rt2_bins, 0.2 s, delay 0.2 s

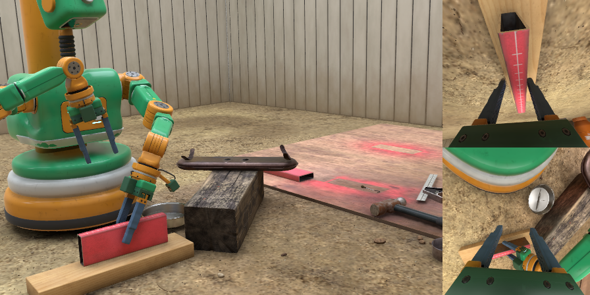R 298 -34 250, 1 25 -97, 25 94 24, 60. L 454 -70 82, 4 -49 -87, 100 -3 6, 47. Camera 1535 -560 537, -79 58 -21, 60 80 -5

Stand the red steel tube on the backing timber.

0 128 128 128 128 128 128 63 127 130 135 128 128 128 67
